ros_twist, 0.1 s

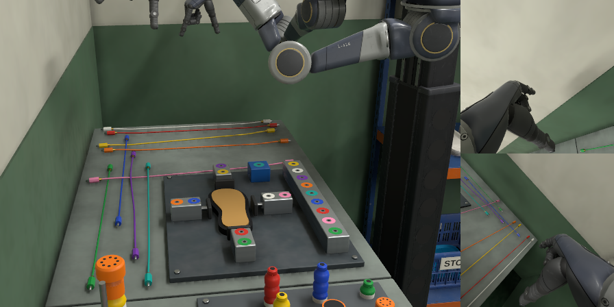R 350 -496 306, 0 0 -100, 100 0 0, 72, tips 15 -12 123, 16 105 124, 6 44 74, -10 40 67, -21 39 59. L 680 9 447, 46 35 -81, -88 10 -46, 72, tips 15 12 123, 16 -106 124, 6 -44 74, -10 -40 66, -22 -39 60. Base. Camera 921 1118 593, -36 -85 -38, -92 39 0

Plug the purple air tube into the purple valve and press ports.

right_twist: {linear: {x: 0.000, y: 0.000, z: 0.000}, angular: {x: 0.00, y: 0.00, z: 0.00}}
right_gripper: {position: 0.071}
right_thumb: {thumb_x: 0.000, thumb_y: 0.000, thumb_z: 0.000}
right_index: {index_x: 0.000, index_y: 0.000, index_z: 0.000}
right_middle: {middle_x: 0.000, middle_y: 0.000, middle_z: 0.000}
right_ring: {ring_x: 0.000, ring_y: 0.000, ring_z: 0.000}
right_little: {little_x: 0.000, little_y: 0.000, little_z: 0.000}
left_twist: {linear: {x: 0.096, y: 0.077, z: -0.133}, angular: {x: 0.49, y: -0.03, z: -0.08}}
left_gripper: {position: 0.072}
left_thumb: {thumb_x: 0.000, thumb_y: 0.000, thumb_z: 0.000}
left_index: {index_x: 0.000, index_y: 0.000, index_z: 0.000}
left_middle: {middle_x: 0.000, middle_y: 0.000, middle_z: 0.000}
left_ring: {ring_x: 0.000, ring_y: 0.000, ring_z: 0.000}
left_little: {little_x: 0.000, little_y: 0.000, little_z: 0.000}
cmd_vel: {linear: {x: 0.000, y: 0.000}, angular: {z: 0.00}}
